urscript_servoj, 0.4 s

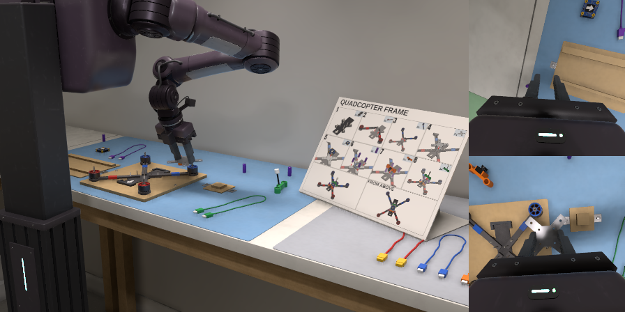R joints 68 34 -104 124 -82 -52 10, 343 -115 86, 37 -5 -93, -14 -99 0, 43. L joints 104 106 -126 126 -59 -36 -77, 339 453 134, 29 25 -92, 4 -97 -25, 27. Torso joints 870. Base. Camera -895 -925 494, 86 44 -26, 46 -89 -1
servoj([1.1866, 0.6013, -1.8187, 2.1706, -1.4320, -0.9077, 0.1704]) # right
rq_move(156) # right
servoj([1.8098, 1.8484, -2.2017, 2.2042, -1.0365, -0.6245, -1.3426]) # left
rq_move(192) # left
set_torso([0.870])
set_base([0.000, 0.000, 0.0000])

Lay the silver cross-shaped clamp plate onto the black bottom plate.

servoj([1.4008, 0.0553, -2.0256, 1.9933, -1.4389, -0.6747, 0.5996]) # right
rq_move(179) # right
servoj([1.8104, 1.8486, -2.2029, 2.2091, -1.0384, -0.6280, -1.3386]) # left
set_base([0.000, 0.000, -0.0001])
